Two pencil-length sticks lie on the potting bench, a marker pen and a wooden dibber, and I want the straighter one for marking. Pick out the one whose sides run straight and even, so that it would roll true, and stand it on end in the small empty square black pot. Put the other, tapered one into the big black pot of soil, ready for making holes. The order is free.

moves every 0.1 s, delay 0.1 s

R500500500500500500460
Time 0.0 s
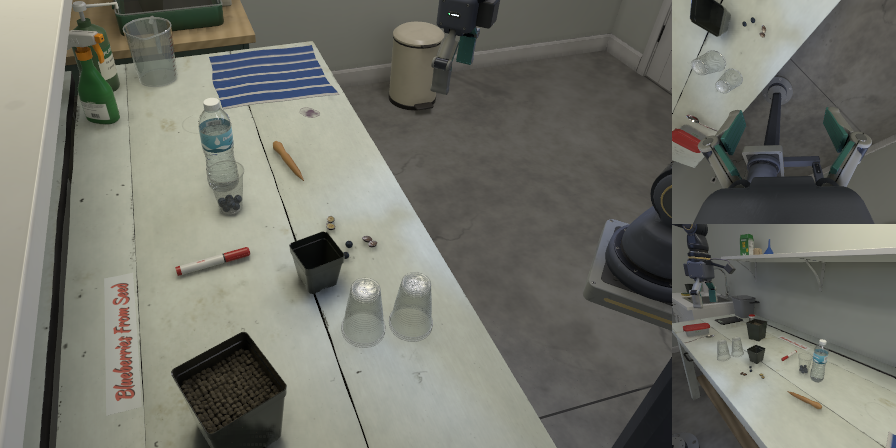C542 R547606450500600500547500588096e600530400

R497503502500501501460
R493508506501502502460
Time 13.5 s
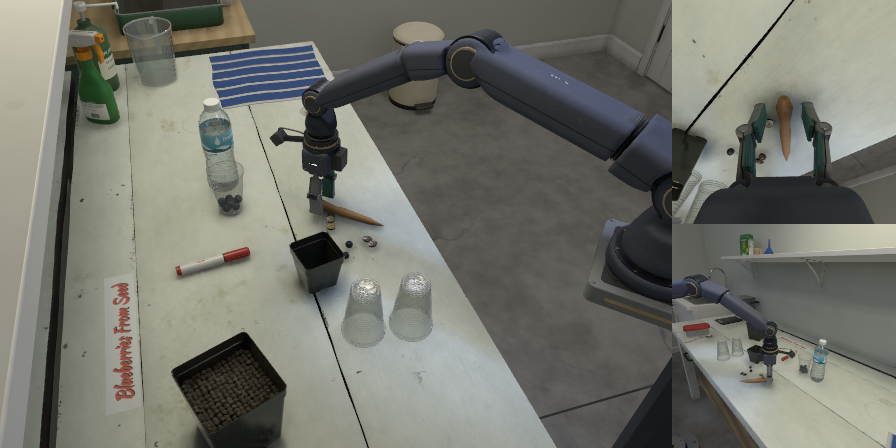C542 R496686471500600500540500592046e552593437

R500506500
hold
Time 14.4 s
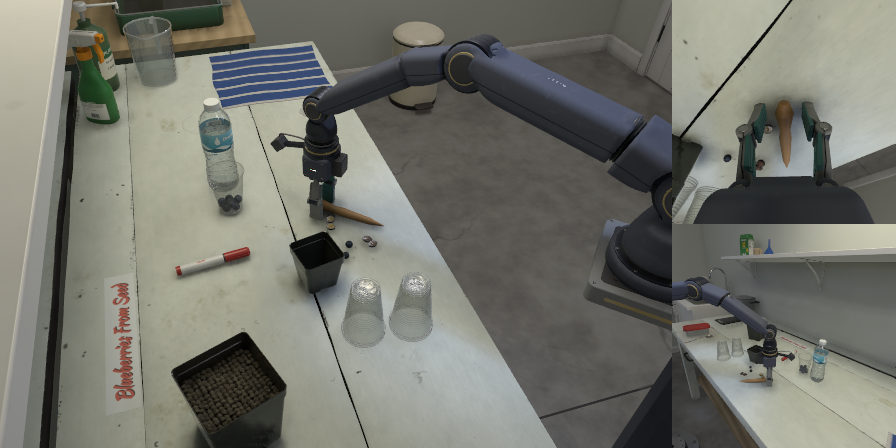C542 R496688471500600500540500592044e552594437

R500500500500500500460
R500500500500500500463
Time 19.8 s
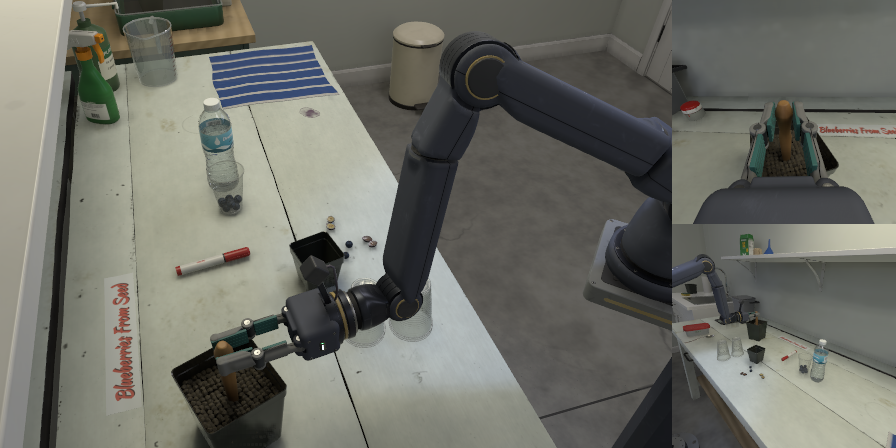C542 R471649352407504464464500593022e540576392

R500514500
R500509500500500500524
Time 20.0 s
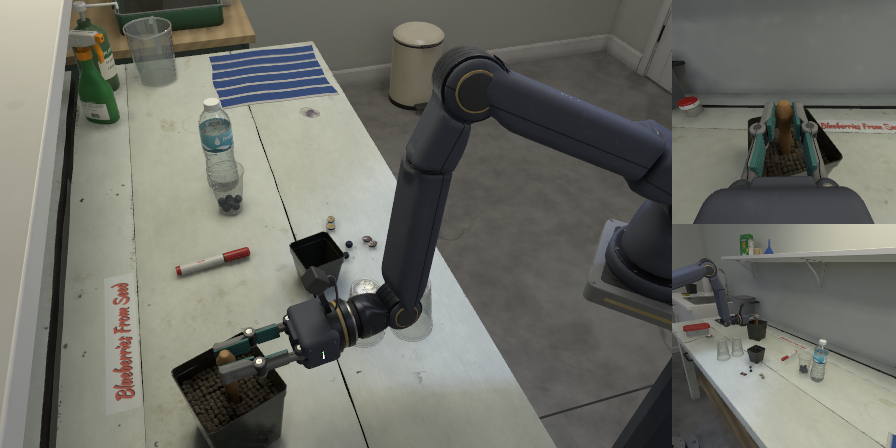C542 R471652352407505463463500593022e539579392

R500504500
hold
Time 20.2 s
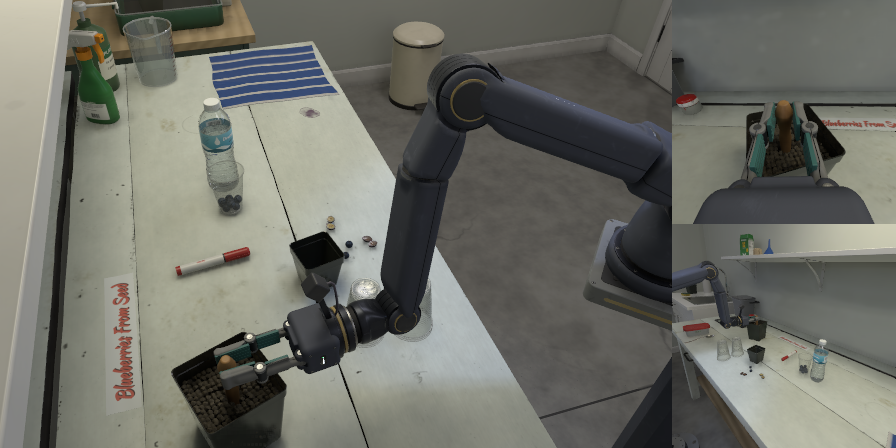C542 R471653352407504463463500593022e538580391

hold
hold
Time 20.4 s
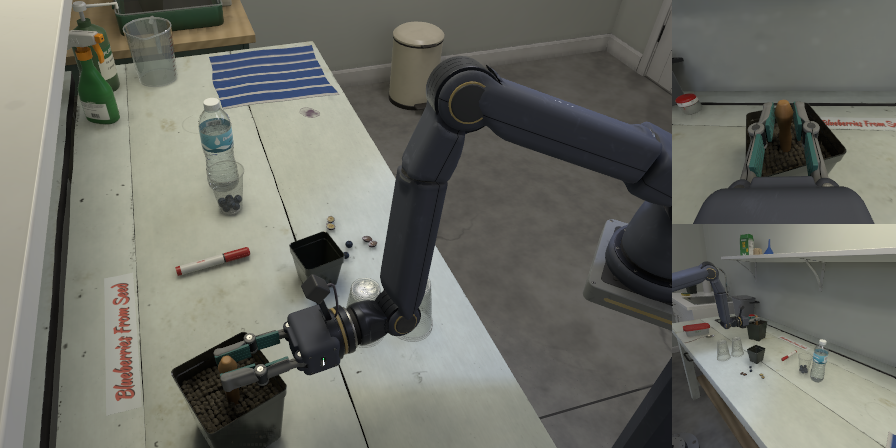C542 R471653352407504463463500593035e538580391

hold
hold
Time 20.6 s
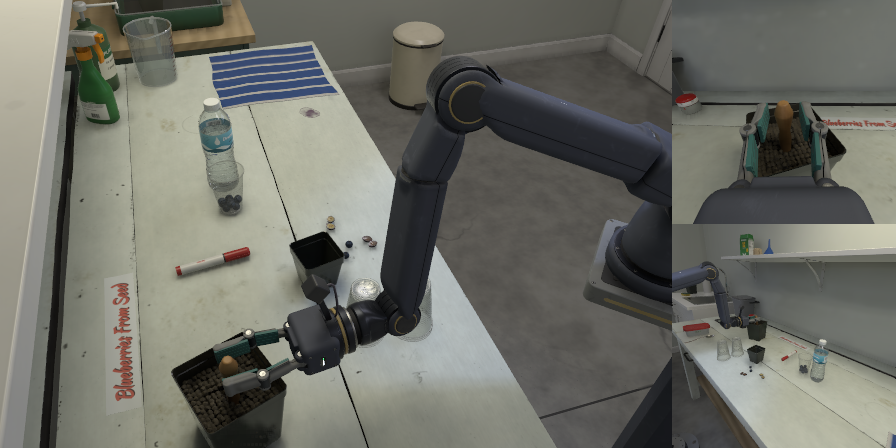C542 R471653352407504463463500593046e538580391

hold
hold
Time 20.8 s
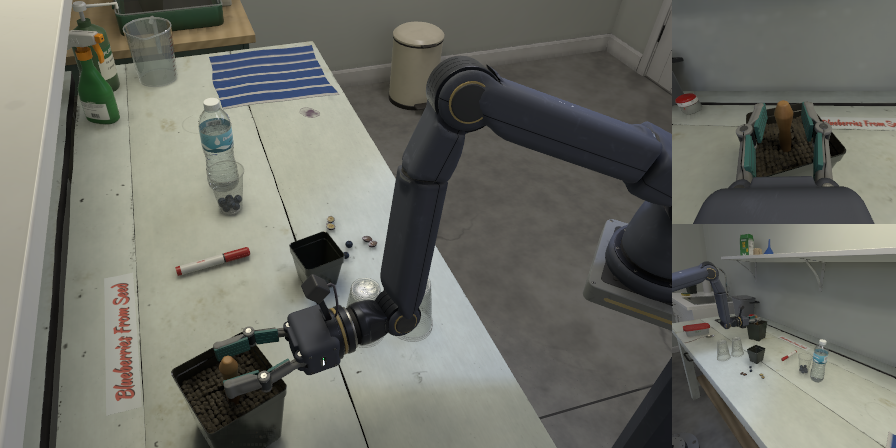C542 R471653352407504463463500593046e538580391

hold
hold
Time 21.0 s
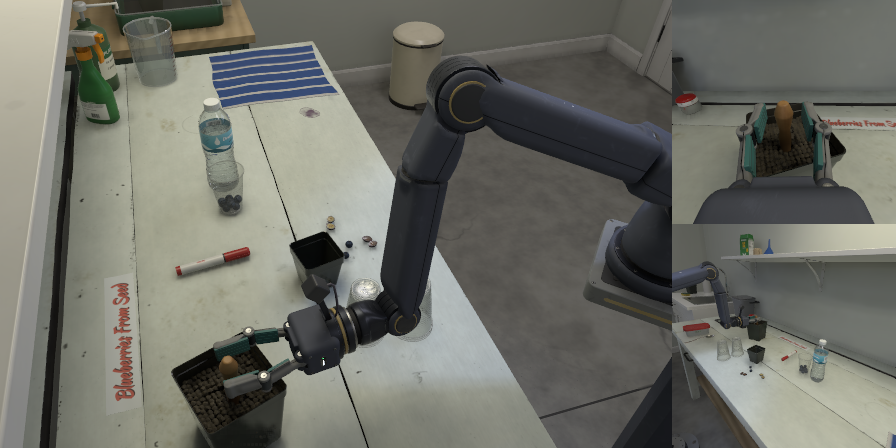C542 R471653352407504463463500593046e538580391

hold
hold
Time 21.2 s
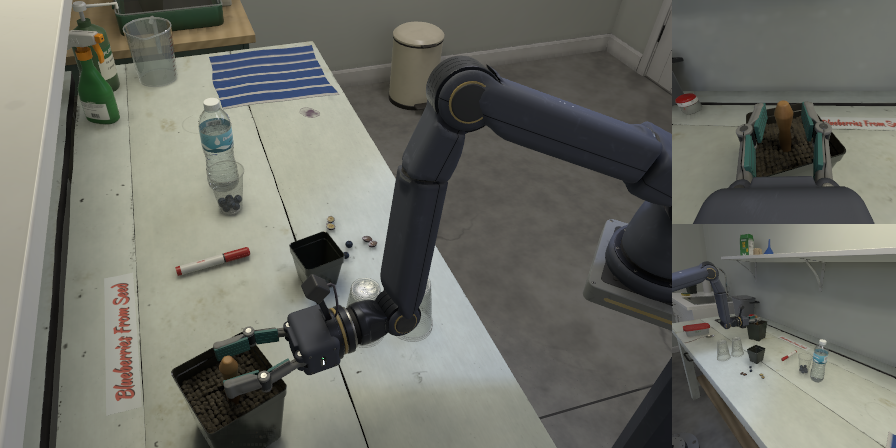C542 R471653352407504463463500593046e538580391

hold
hold
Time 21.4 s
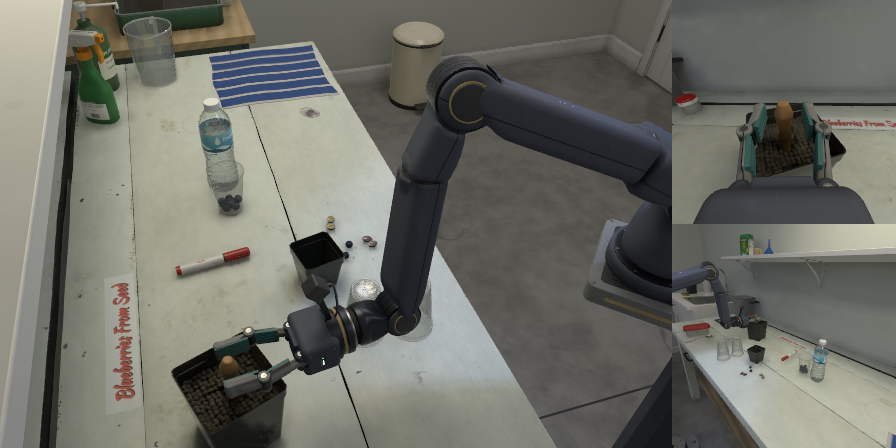C542 R471653352407504463463500593046e538580391

hold
hold
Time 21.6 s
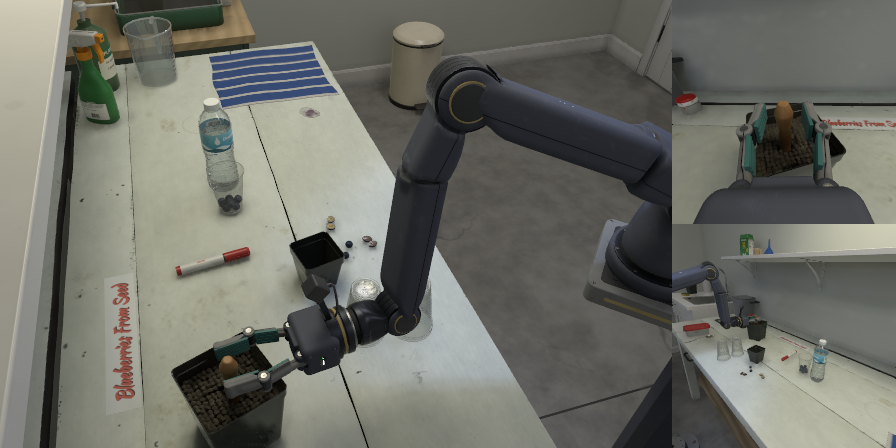C542 R471653352407504463463500593046e538580391

R503495501
R507489503
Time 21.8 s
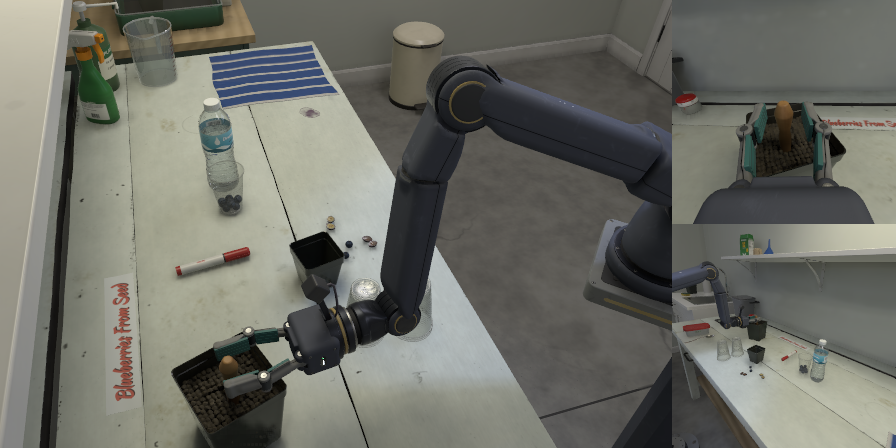C542 R471653352407504463463500593046e539579392

R511481506501500499500
R513475508501502499500
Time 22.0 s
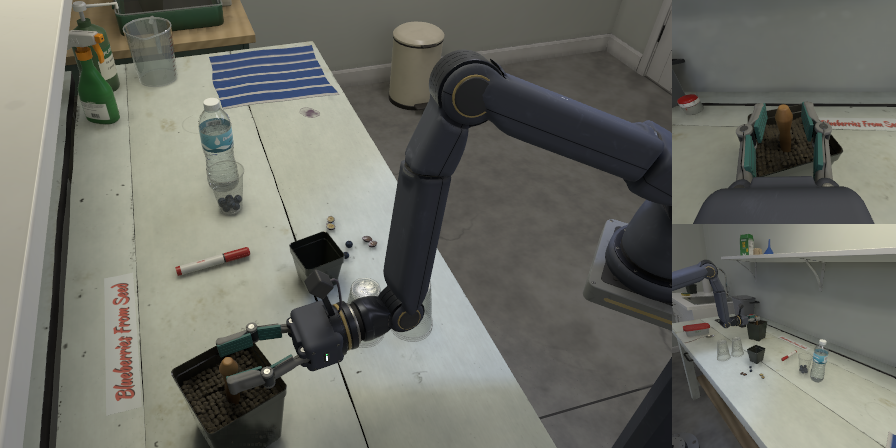C542 R473650353407505464463500593046e541574392

R511474513501506497500
R507476518501510495500
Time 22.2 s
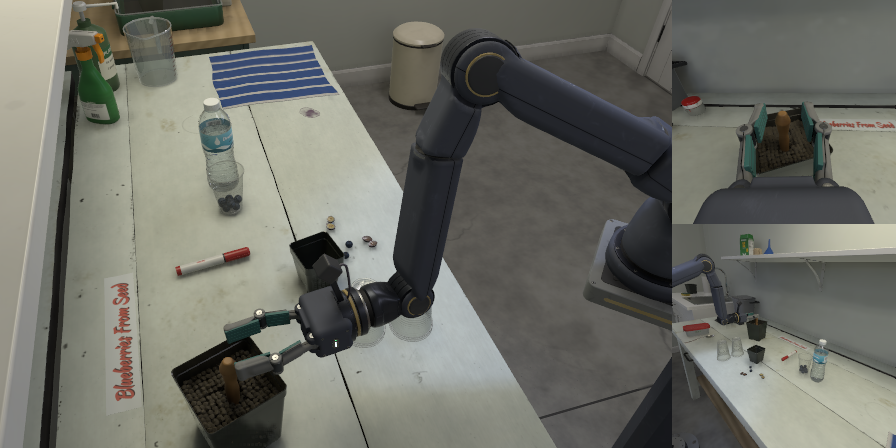C542 R476644355406507466466500594046e545567393

R501481523501513493500
R496486528502515492500
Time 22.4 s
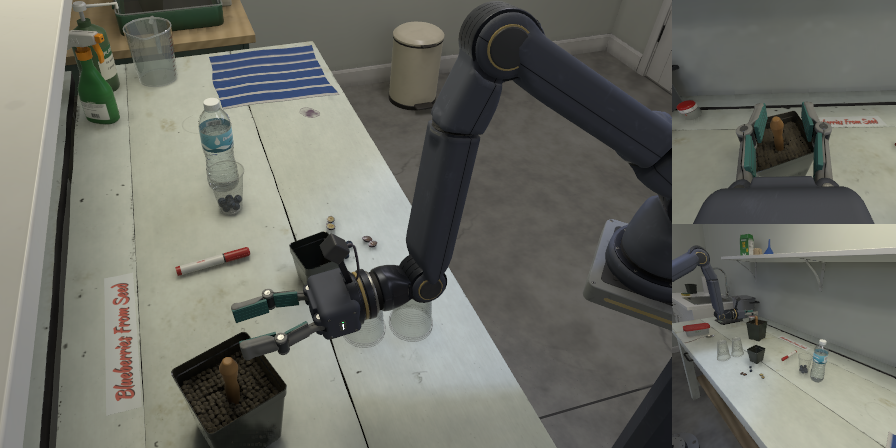C542 R477639360404511474474500597046e549560393

R493491532502515491500
R492495535501515491500
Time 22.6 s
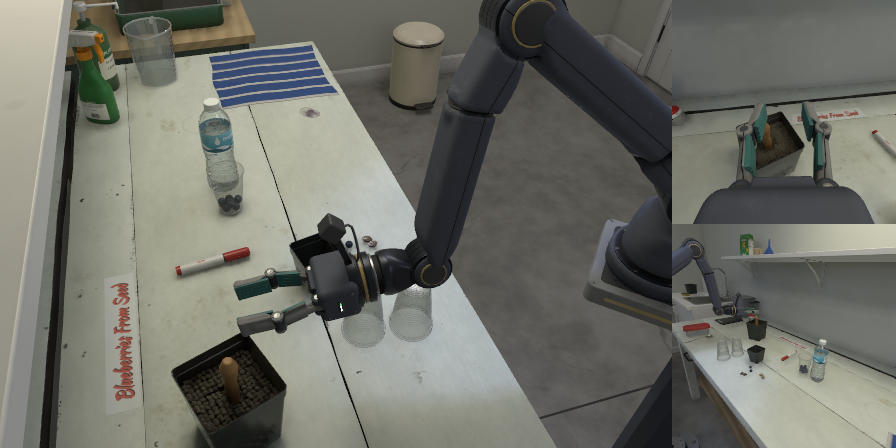C542 R476636366403518486486500599046e553555393

R489501538500515490500
R487506541500515489500
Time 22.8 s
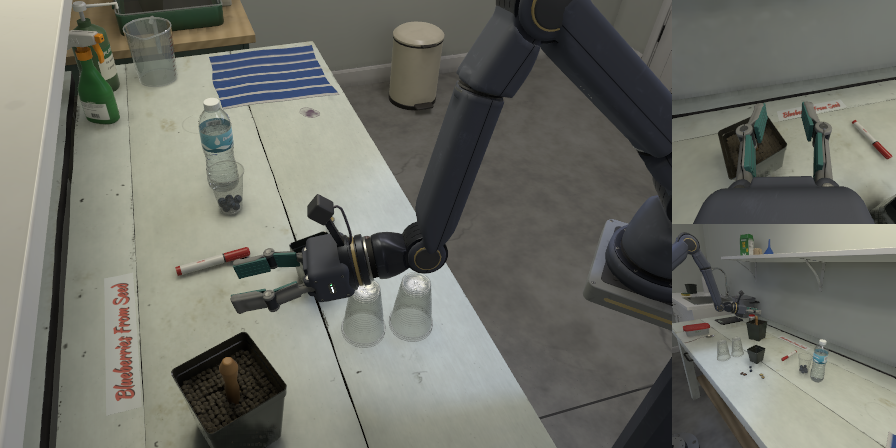C542 R474636374403525497497500600046e556553393

R487511544499513488500
R486515545499509487500
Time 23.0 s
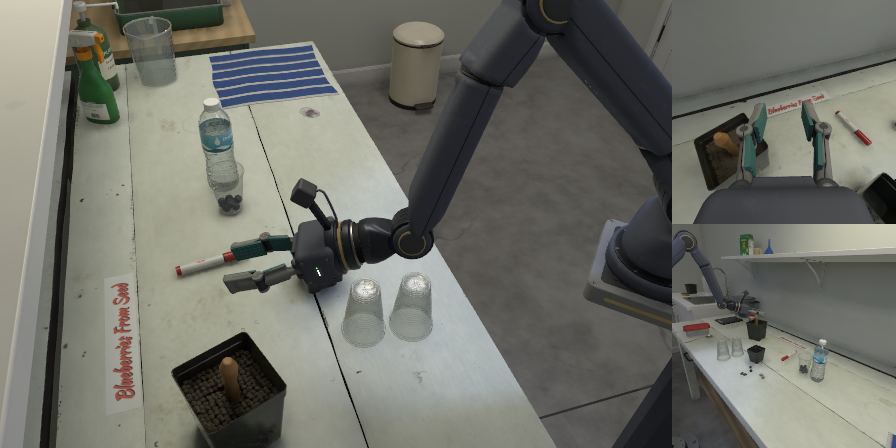C542 R470638386407536509510500599046e556552395

R486520545498505486500
R486523544498502486500
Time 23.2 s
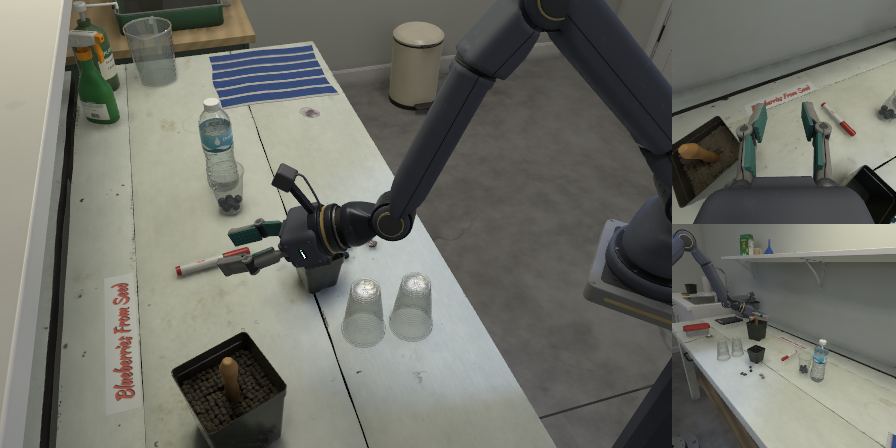C542 R467641394411543512514500599046e556554398

R487526542499497486500
R489528539499492486500
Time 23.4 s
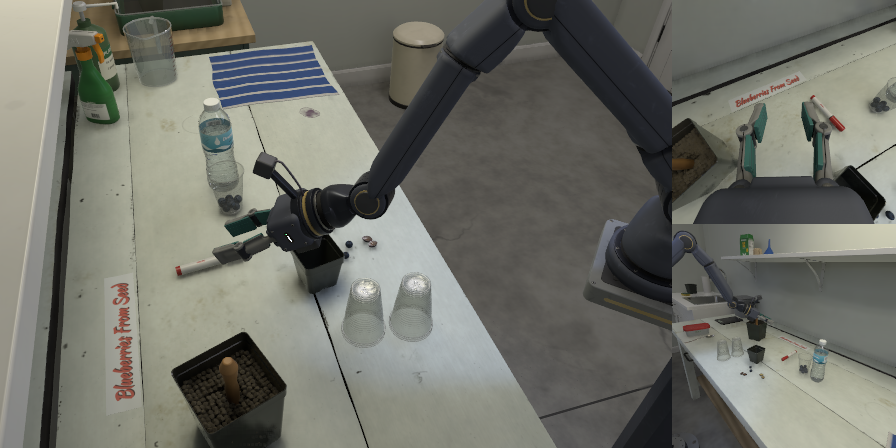C542 R464647404416553512514500599046e554557404

R491528536499489487500
R492527533499487488500
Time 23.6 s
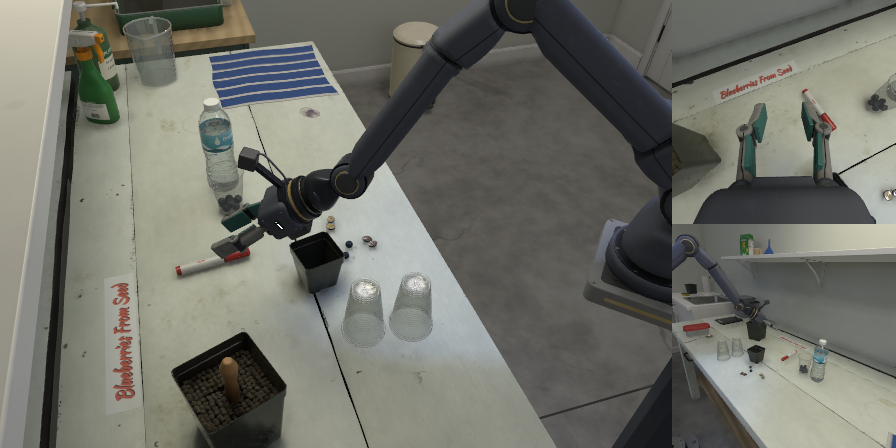C542 R461653412422562506507499600046e553562414

R493526529500485489500
R495525526501485491500
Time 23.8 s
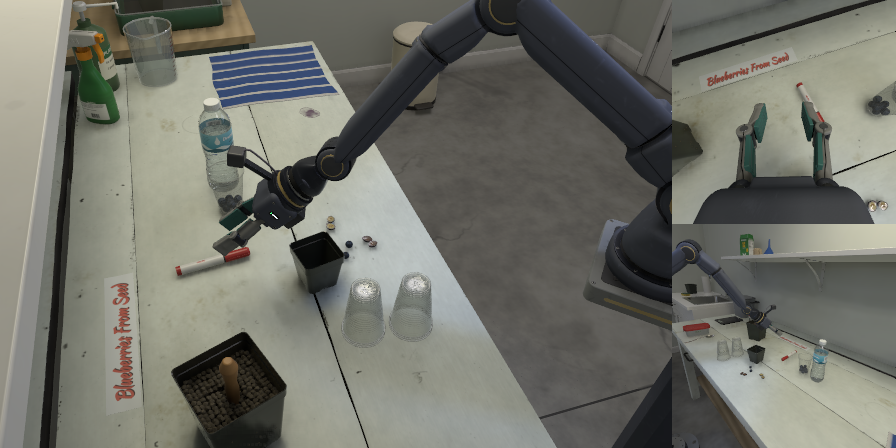C542 R459661421429570495493500600046e554570425

R496524524501485491500
R496523523501484491500
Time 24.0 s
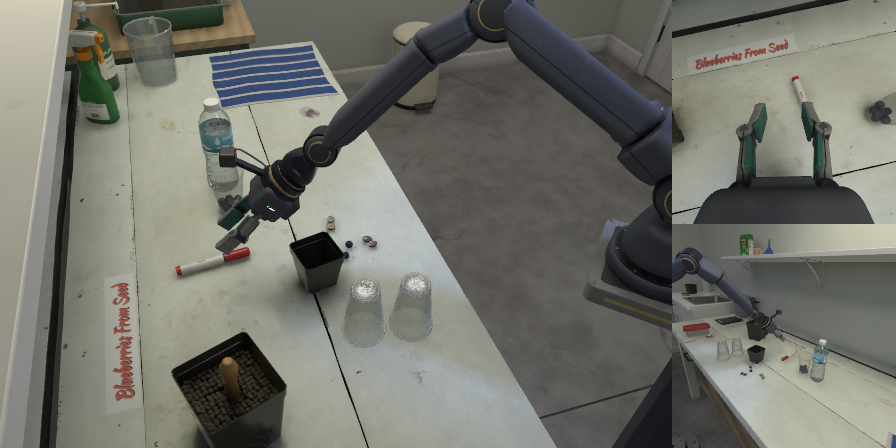C542 R458666426435575488481499598046e555579434

R497523521501485493500
R497522519502487494500
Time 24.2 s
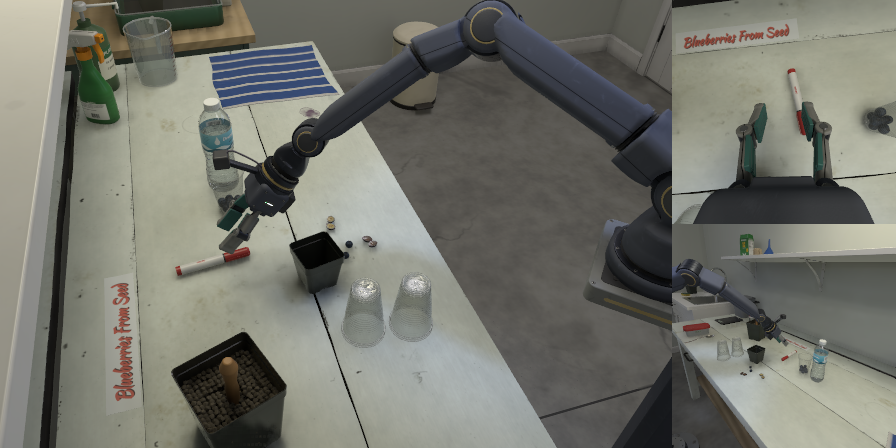C542 R457670430440578483472500596046e555589439

R498517515502491495500
R499511510501495497500
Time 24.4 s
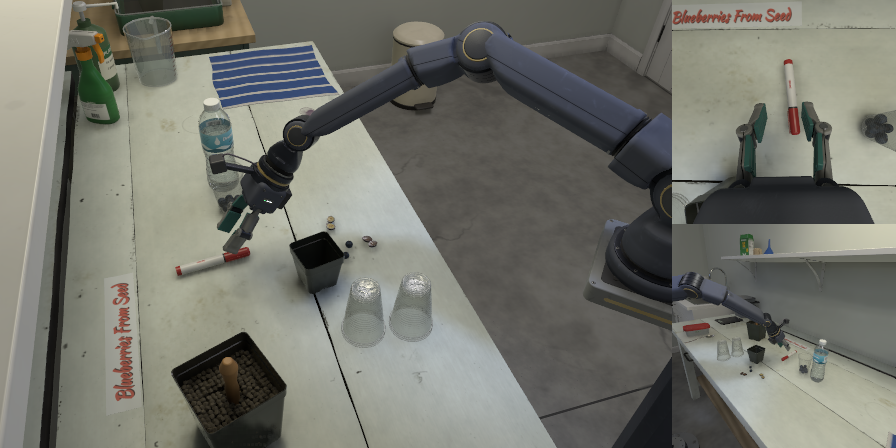C542 R457675434445581479464500593046e554596440

R499506504
hold
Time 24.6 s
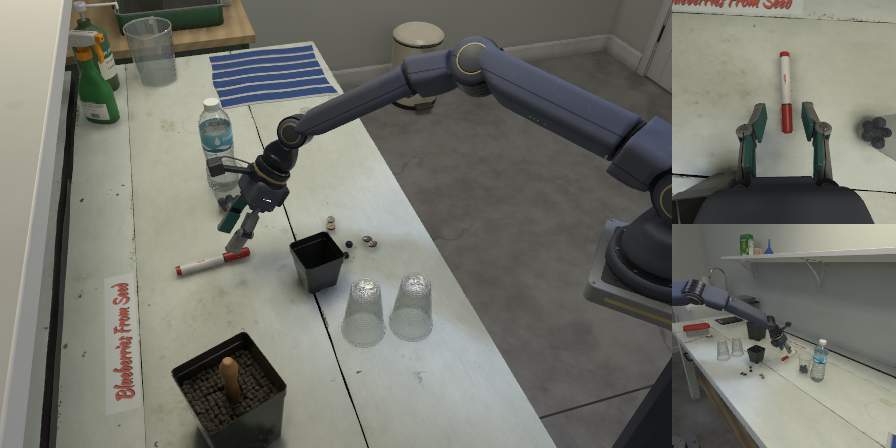C542 R457677436448582477461500592046e553598440

hold
hold
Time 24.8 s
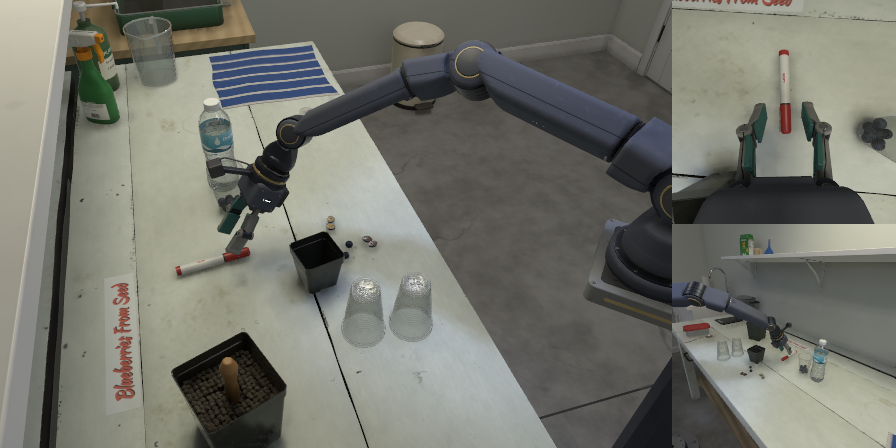C542 R456677436447582478461500592046e553598440

R500505500
R500512501
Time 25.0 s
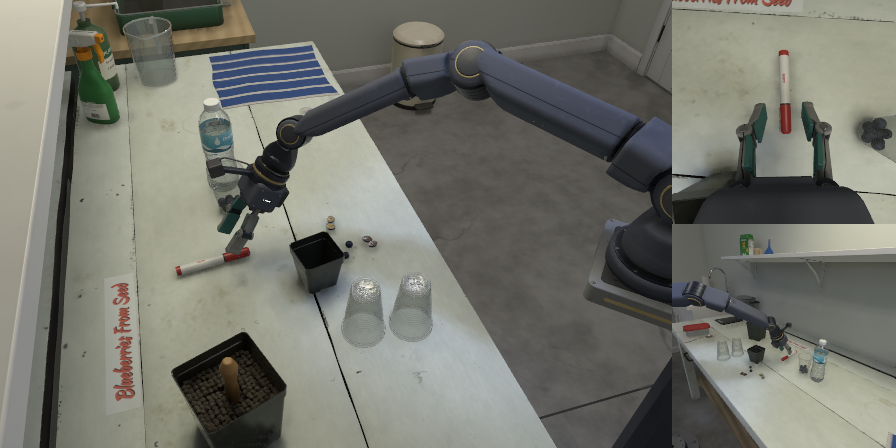C542 R456678436447582478461500592046e553599440

R499518501
R499521500
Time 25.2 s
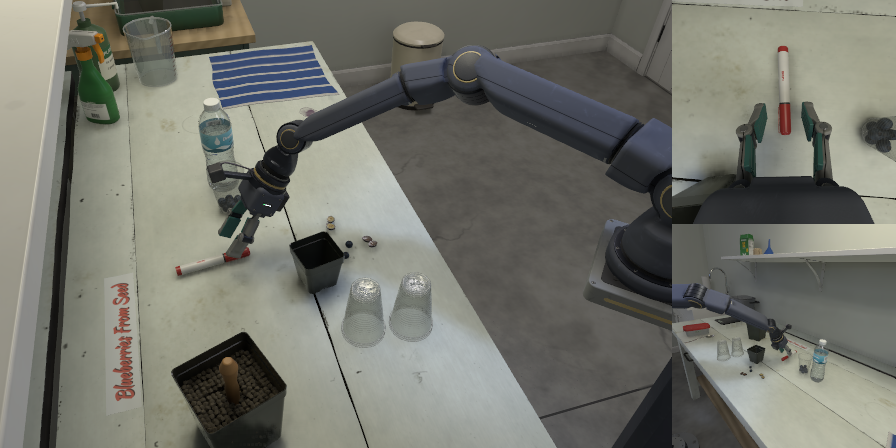C542 R456682436447582478461500592046e553602440

R499517500
R500510500
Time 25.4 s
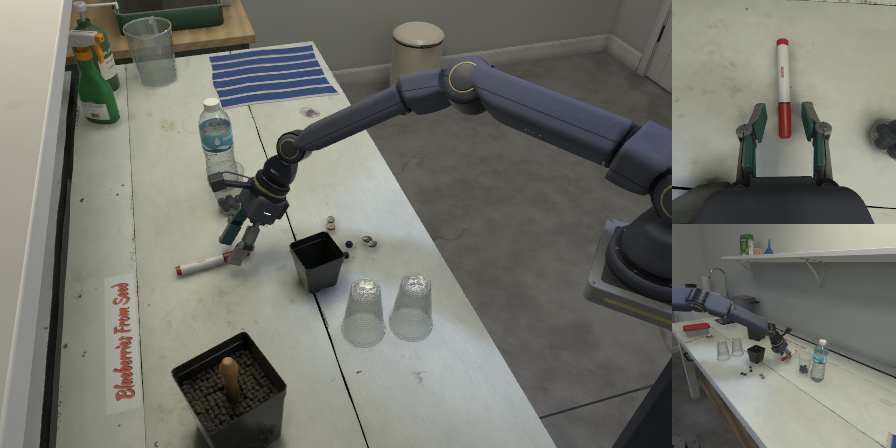C542 R456686436447582478461500592046e552605440

R500504500
hold
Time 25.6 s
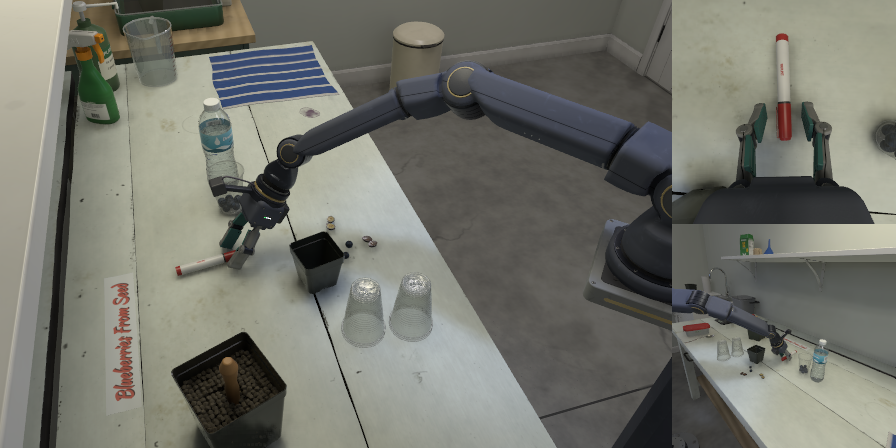C542 R456687436447582478461500592046e552606440

hold
R500500500500500500460
R500500500500500500460
R500500500500500500460
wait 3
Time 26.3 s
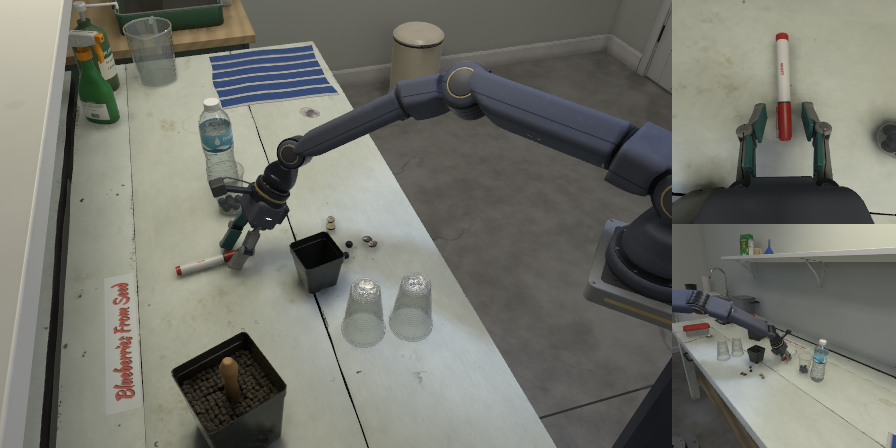C542 R456687436447582478461500592046e552606439

hold
R500500500500500500460
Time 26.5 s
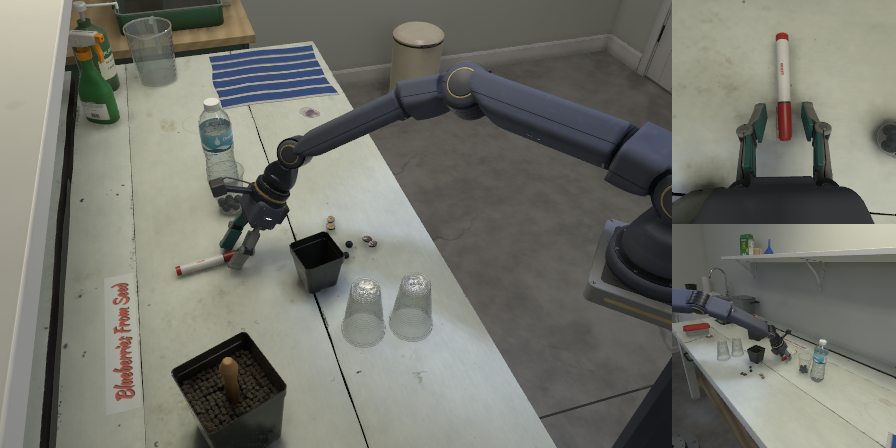C542 R456687436447582478461500592036e552606439

R500500500500500500464
hold
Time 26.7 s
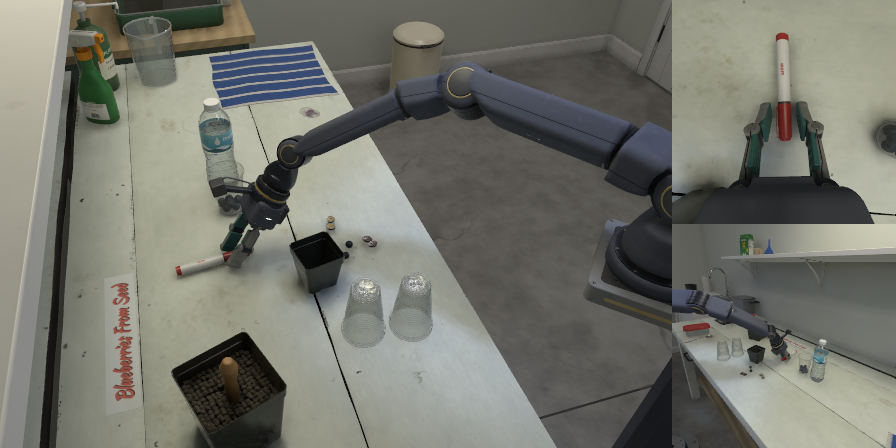C542 R456687436447582478461500592024e552606440

hold
hold
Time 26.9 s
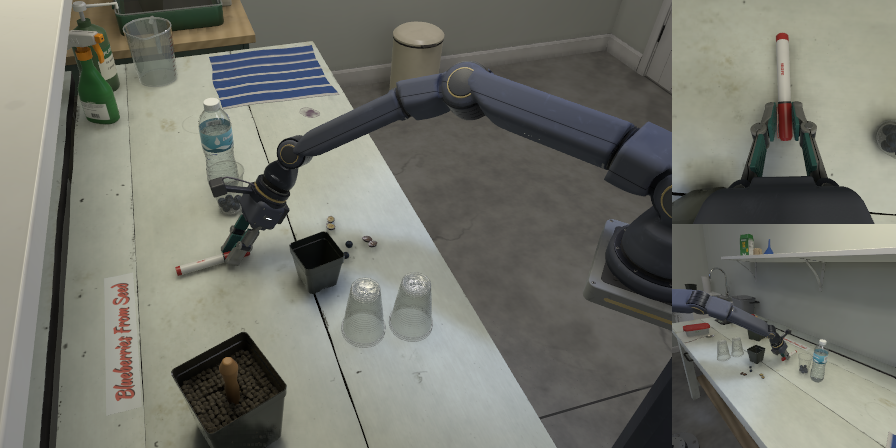C542 R456687436447582478461500592020e552606439

R500499500
R500494500
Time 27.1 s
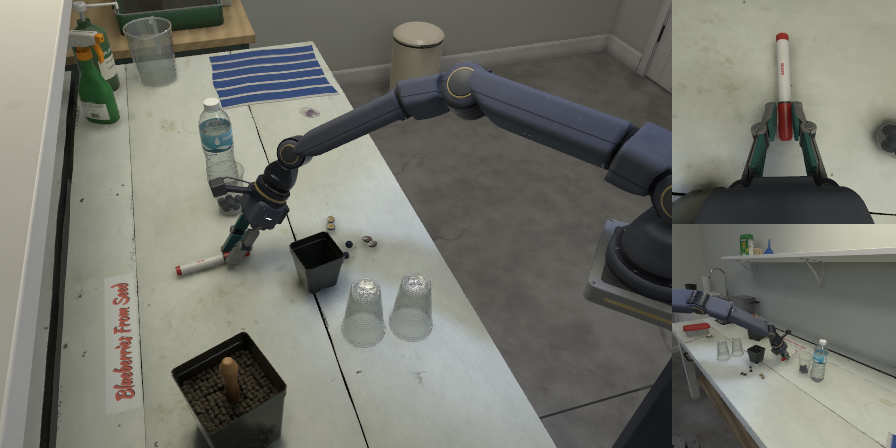C542 R456687436447582478461500592019e552606440

R501488500
R505479501500499499500
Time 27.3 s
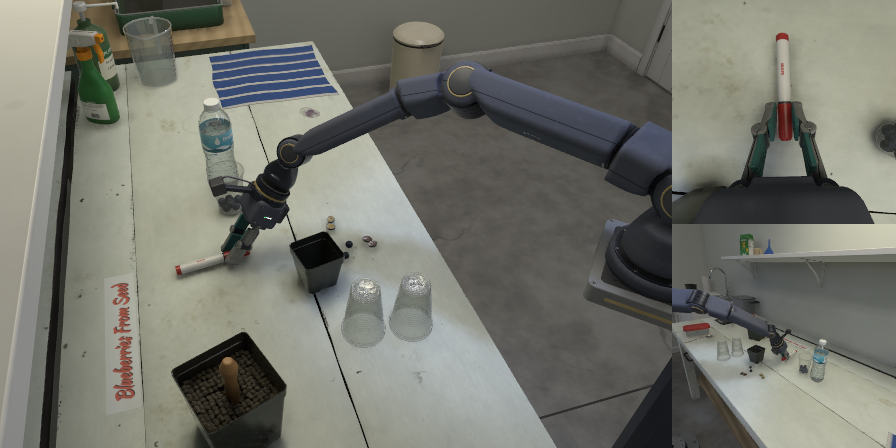C542 R456685436447582478461500592019e552603440

R509471500501498496500
R512471500503496492500
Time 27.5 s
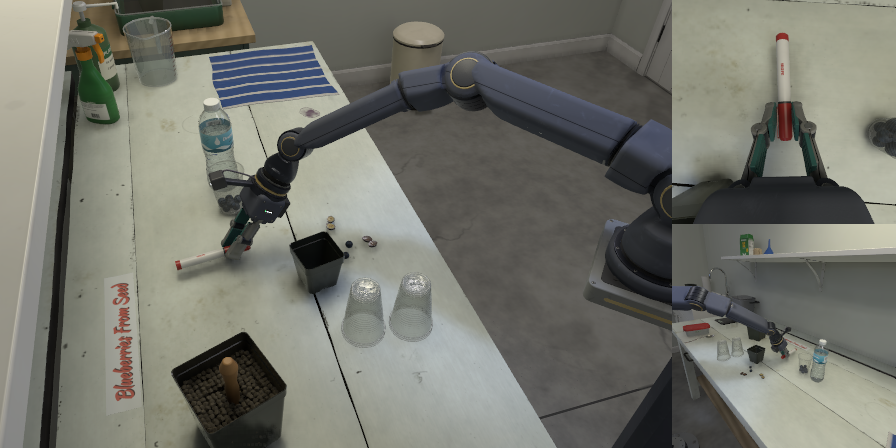C542 R458680437448583478460500592019e554597440

R514475499505494489500
R515479499507493487500
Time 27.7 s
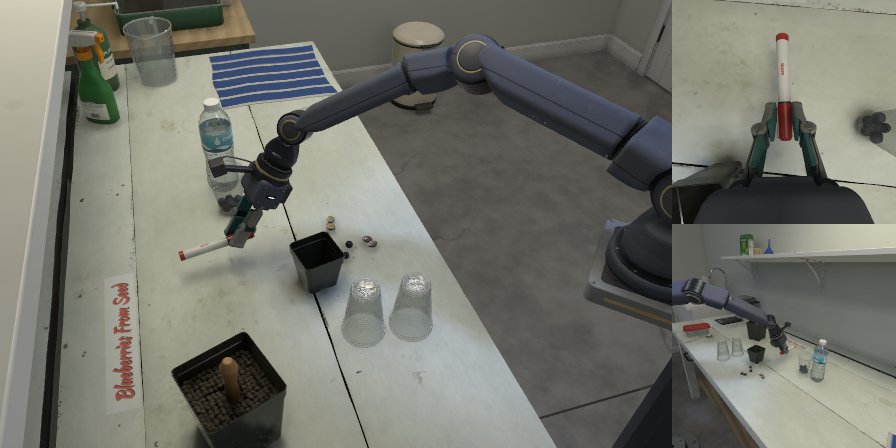C542 R461673436455587479457500590019e553592438

R514481499508493485500
R514482499508493485500
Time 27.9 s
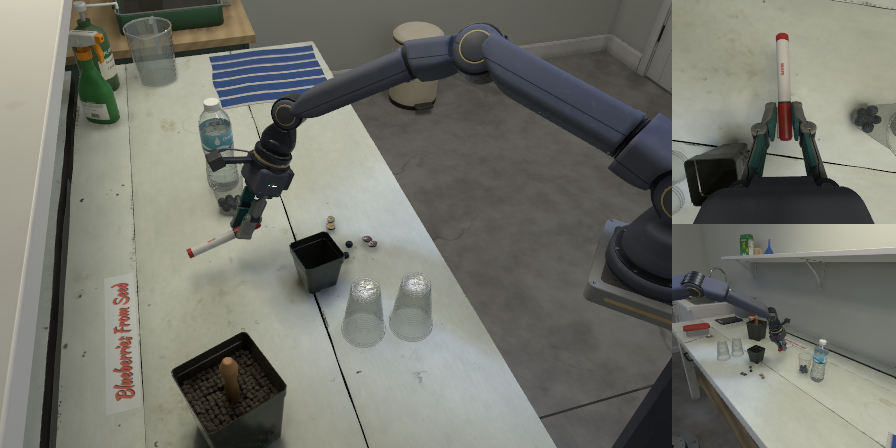C542 R464669436465592482452499588019e552588435

R514481499508493486500
R514481499508492486500
